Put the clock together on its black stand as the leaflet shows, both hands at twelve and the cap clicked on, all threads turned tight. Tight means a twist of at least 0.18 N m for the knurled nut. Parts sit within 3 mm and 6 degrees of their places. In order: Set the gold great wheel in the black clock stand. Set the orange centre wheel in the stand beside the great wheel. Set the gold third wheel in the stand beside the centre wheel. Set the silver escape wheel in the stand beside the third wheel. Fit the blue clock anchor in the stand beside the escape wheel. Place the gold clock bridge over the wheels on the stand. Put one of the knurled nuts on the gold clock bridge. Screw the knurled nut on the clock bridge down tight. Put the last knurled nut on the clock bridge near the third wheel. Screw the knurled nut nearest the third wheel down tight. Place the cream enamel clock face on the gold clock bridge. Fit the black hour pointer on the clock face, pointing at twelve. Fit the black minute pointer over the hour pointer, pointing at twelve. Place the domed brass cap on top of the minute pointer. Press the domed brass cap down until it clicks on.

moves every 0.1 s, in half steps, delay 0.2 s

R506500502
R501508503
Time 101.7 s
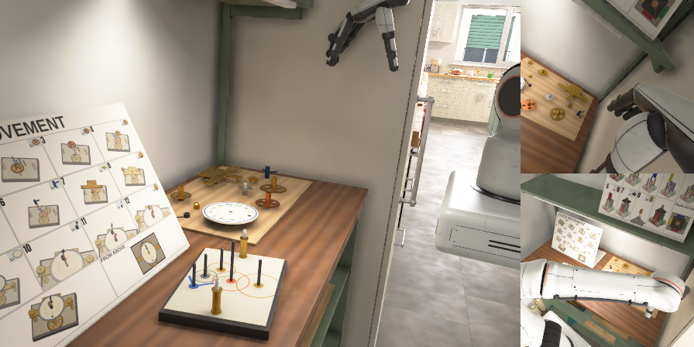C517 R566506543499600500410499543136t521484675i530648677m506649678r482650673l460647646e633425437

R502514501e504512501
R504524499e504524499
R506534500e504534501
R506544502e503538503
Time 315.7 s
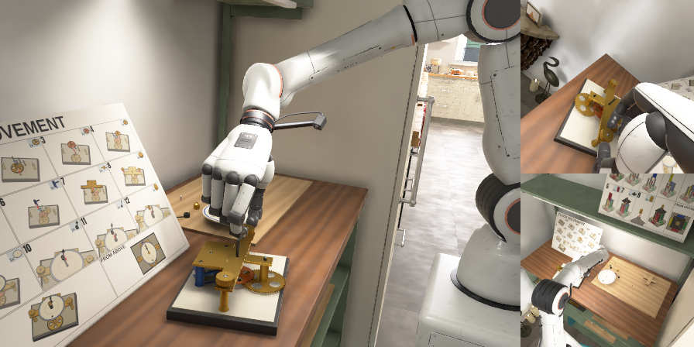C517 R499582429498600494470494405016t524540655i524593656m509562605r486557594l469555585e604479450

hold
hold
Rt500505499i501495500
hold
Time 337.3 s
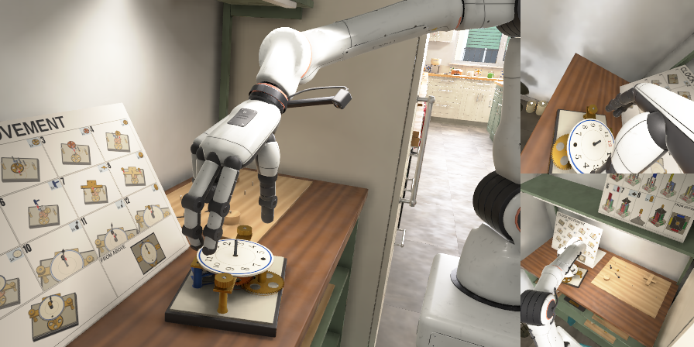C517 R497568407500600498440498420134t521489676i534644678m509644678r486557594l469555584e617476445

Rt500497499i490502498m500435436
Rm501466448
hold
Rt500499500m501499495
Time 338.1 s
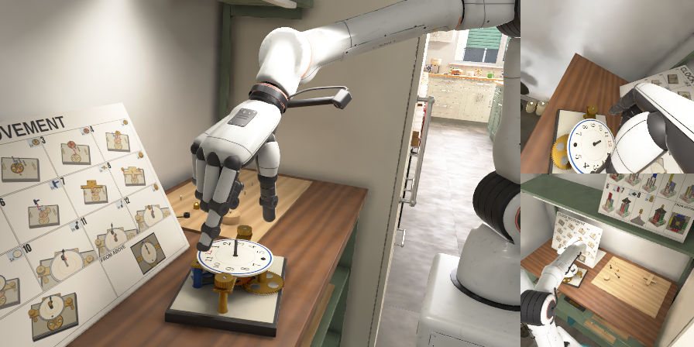C517 R497568407500600498440498420097t521484675i522643678m509562608r486557594l469555584e617476445

R503472510500504500500t500507501i500498500
R504468525500516500500t500512501i500492500
R506474542498530499500t500515501i500491500
R507488560498544499500t500513500i500492499
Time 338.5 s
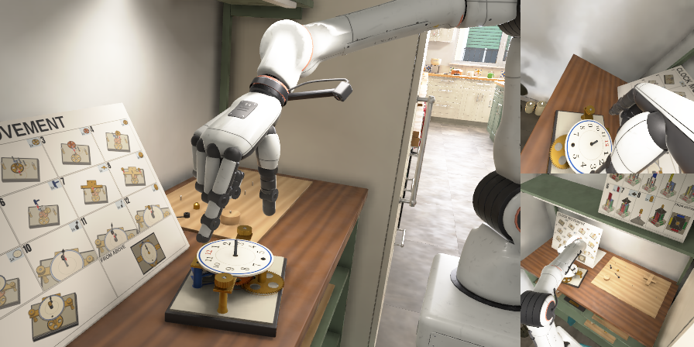C517 R496564408500600498438498422091t521489676i522640679m508562606r486557594l469555584e619476445

R507504570500552500500t500513500i500491499
R505512576502556501500t500512500i500489500
R503512575502556501500t500513500i500488500
R498514573502554501500t500511500i500487500
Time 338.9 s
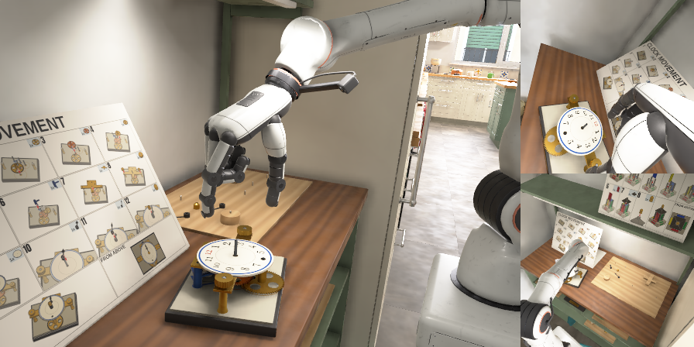C517 R497563421500600497415498447067t521507677i522628678m508562606r486557594l469555584e628475446

R493514574502552501500t500509496i500488494
R486514571504552501500t500509492i500488487
R479514571504552501500t501510484i502488480
R472514568503550503500t501507486i502490485
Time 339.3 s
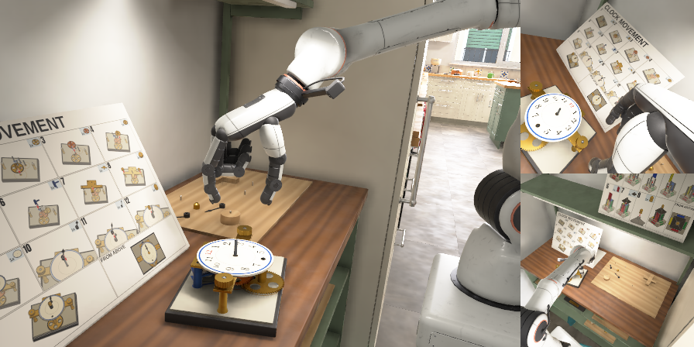C517 R495565436499600497401499485044t522521674i522610674m508562606r486557594l469555584e633475446

R466512566505548504500t500503492i502490493
R463512563506546502500t501506493i501490499
R459512562506544502500t502511495i501494500
R456512559506542502500i500495499
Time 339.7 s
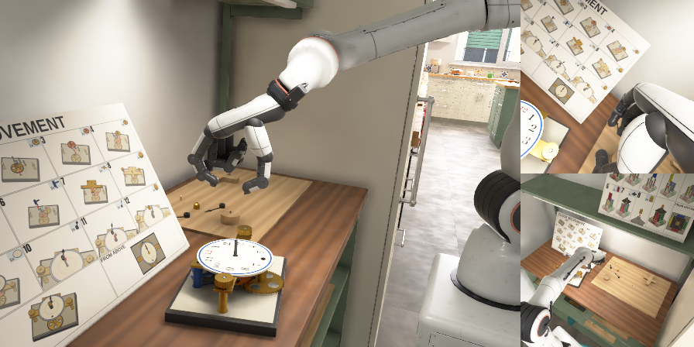C517 R488568450497600498403497522028t522530659i524596657m508562606r486557594l469555584e630475446

R455512556506542502500t501507499
R453512556506542502500t500502500
R453512556506542502500t500501500
R457520551503544503500t500502500i500499500
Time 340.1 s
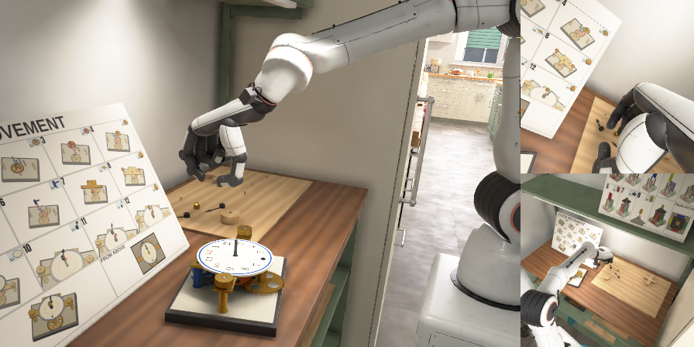C517 R478570463497600501415497552014t524541655i524591657m508562605r486557594l469555584e618476446

R460532547503544503500t500500499i500497499
R471554534504528501500t500501500i500499500
R482570521t500501499i500498499
R494564511504502501500t501504499i501496499m500500497r500501497l501501497
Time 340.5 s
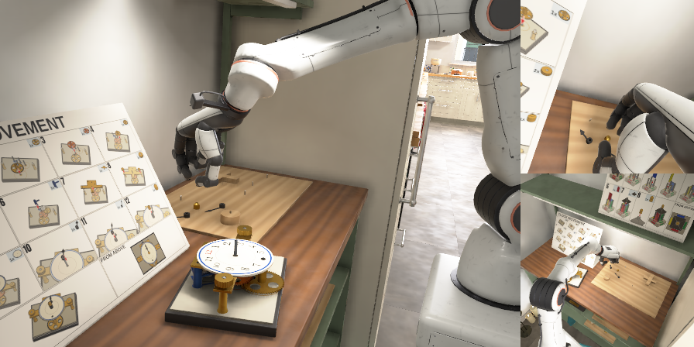C517 R469576474496600503435495576012t524542654i525590656m508562605r486557594l469555584e603479447

R501544504t500501500i500499500m501500500r499500500l501500500
R504522501m500500501r500500501
R504508499r500500502
Ri500501500l500500501
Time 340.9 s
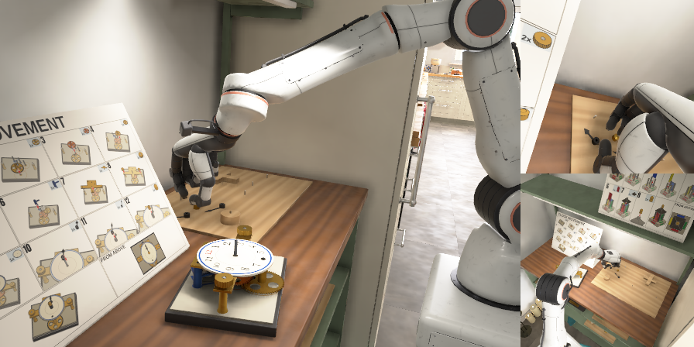C517 R467587476496600504437494577009t525545654i525588656m509561604r486557593l470556583e595482447

hold
hold
R502508501
R501518503
